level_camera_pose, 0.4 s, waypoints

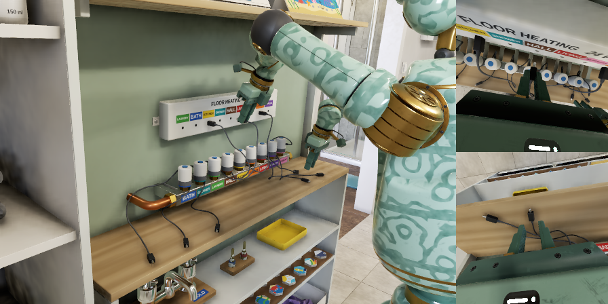R 321 444 1318, -19 97 13, -58 0 -81, 27. L 61 250 1169, -31 91 28, 66 -1 75, 11. Base. Camera 515, 1 30 96, 100 -5 0
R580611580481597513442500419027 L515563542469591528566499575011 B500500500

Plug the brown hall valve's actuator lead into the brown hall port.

R581612580481597515437500422027 L514563543468591528566500575006
